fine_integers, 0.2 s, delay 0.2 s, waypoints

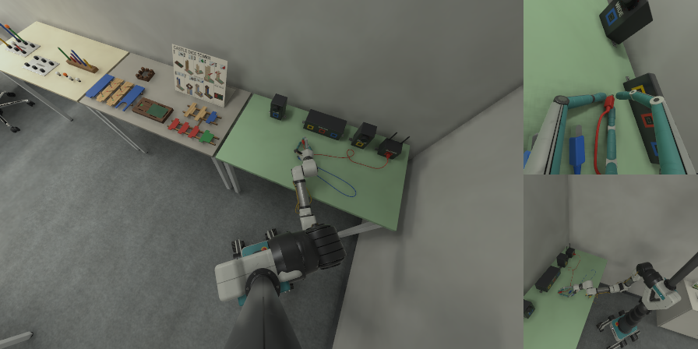R 645 -475 18, 85 -27 -44, -5 -89 45, 22, tips 0 -16 199, 16 9 200, -14 11 200. Base. Camera 45 -24 1098, 38 -11 -92, -28 -96 0
64460,-47491,1780,23451,2538,13412,2224,0,-1642,19919,1572,927,19984,-1446,1053,19983,0,0,0

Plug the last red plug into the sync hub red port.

63696,-47284,2113,23457,2407,13418,2224,0,-1663,19930,1654,992,19984,-1507,951,19980,-28,-91,5
